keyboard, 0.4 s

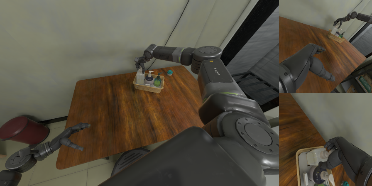R 14 488 646, 5 100 0, -58 3 82, 58, tips 15 10 125, 21 83 126, 4 84 125, -12 84 121, -28 86 109. L -289 540 136, 91 42 4, 5 0 -100, 96, tips 15 13 123, 21 -104 125, 4 -106 125, -12 -107 122, -28 -104 102. Base. Head -28 50. Camera 659, 1 78 63, 100 -1 0

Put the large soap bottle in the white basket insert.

R> r4
